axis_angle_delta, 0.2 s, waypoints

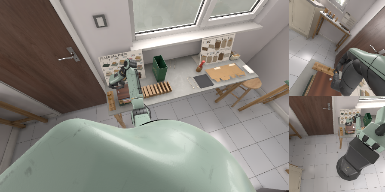R 373 498 936, -2 2 -100, -62 78 3, 7, tips 22 37 129, 24 72 131, 8 53 82, -13 50 73. Base. Head 34 60. Camera 86 37 1661, 42 28 -86, 56 -83 0

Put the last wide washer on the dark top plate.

position: 0.0 0.0 0.0; gripper: 0.0; thumb: 0.0 0.3 -0.1; index: 0.0 -0.3 -0.1; middle: 0.0 0.0 0.0; ring: 0.0 0.0 0.0
base: 3.7 0.1 3.6
